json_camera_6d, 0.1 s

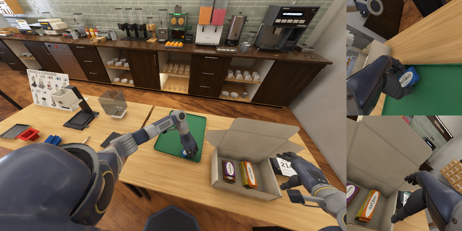R 429 218 455, 11 43 90, 29 -88 38, 96, tips 15 -12 123, 21 106 124, 4 106 125, -13 107 122, -28 104 102. L 88 219 710, 16 65 74, -35 -66 66, 37, tips 16 -22 124, 21 -74 125, 4 -74 125, -12 -72 122, -28 -72 109. Base. Camera 680, 0 -70 -71
{"right": {"position": [0.429, 0.218, 0.455], "rotation": [-0.951, -0.222, 0.217, 0.292, -0.876, 0.383], "gripper": 0.096, "thumb": [0.015, -0.012, 0.123], "index": [0.021, 0.106, 0.124], "middle": [0.004, 0.106, 0.125], "ring": [-0.013, 0.107, 0.122], "little": [-0.028, 0.104, 0.102]}, "left": {"position": [0.088, 0.219, 0.710], "rotation": [-0.923, 0.367, -0.118, -0.349, -0.663, 0.662], "gripper": 0.037, "thumb": [0.016, -0.022, 0.124], "index": [0.021, -0.074, 0.125], "middle": [0.004, -0.074, 0.125], "ring": [-0.012, -0.072, 0.122], "little": [-0.028, -0.072, 0.109]}, "base": [0.000, 0.000, 0.000]}

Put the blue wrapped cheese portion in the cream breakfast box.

{"right": {"position": [0.429, 0.218, 0.455], "rotation": [-0.951, -0.222, 0.217, 0.292, -0.877, 0.383], "gripper": 0.096, "thumb": [0.015, -0.012, 0.123], "index": [0.021, 0.106, 0.124], "middle": [0.004, 0.106, 0.125], "ring": [-0.013, 0.107, 0.122], "little": [-0.028, 0.104, 0.102]}, "left": {"position": [0.088, 0.210, 0.700], "rotation": [-0.923, 0.367, -0.118, -0.349, -0.663, 0.662], "gripper": 0.022, "thumb": [0.017, -0.042, 0.119], "index": [0.021, -0.061, 0.122], "middle": [0.004, -0.067, 0.123], "ring": [-0.012, -0.068, 0.121], "little": [-0.027, -0.070, 0.109]}, "base": [0.000, 0.000, 0.000]}
